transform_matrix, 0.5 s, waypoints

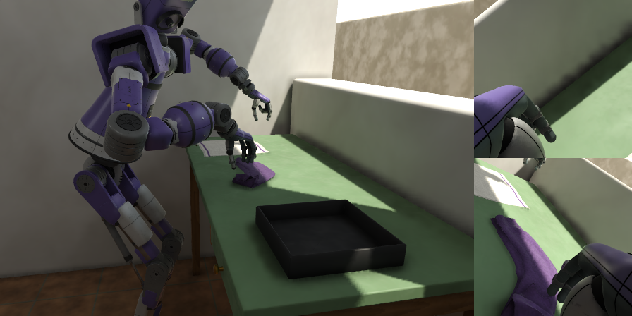R 376 -110 888, 8 13 -99, 55 82 15, 45, tips 15 17 125, 21 76 125, 4 76 125, -13 77 122. L 440 464 941, 3 1 -100, -98 -21 -3, 23, tips 15 -20 124, 15 -73 125, 6 -43 74, -10 -41 66. Base. Camera 461 -1277 1230, -8 96 -27, 100 8 1
right matrix: -0.832 0.548 0.083 0.376 0.555 0.822 0.129 -0.110 0.002 0.154 -0.988 0.888; gripper: 0.045; thumb: 0.015 0.017 0.125; index: 0.021 0.076 0.125; middle: 0.004 0.076 0.125; ring: -0.013 0.077 0.122
left matrix: 0.206 -0.978 0.030 0.440 -0.978 -0.206 0.008 0.464 -0.002 -0.031 -1.000 0.941; gripper: 0.023; thumb: 0.015 -0.020 0.124; index: 0.015 -0.073 0.125; middle: 0.006 -0.043 0.074; ring: -0.010 -0.041 0.066
base: 0.000 0.000 0.000

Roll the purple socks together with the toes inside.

right matrix: -0.826 0.532 0.188 0.390 0.564 0.777 0.279 -0.088 0.002 0.337 -0.942 0.824
left matrix: 0.207 -0.978 0.030 0.440 -0.978 -0.206 0.008 0.464 -0.002 -0.031 -1.000 0.941; middle: 0.006 -0.044 0.074
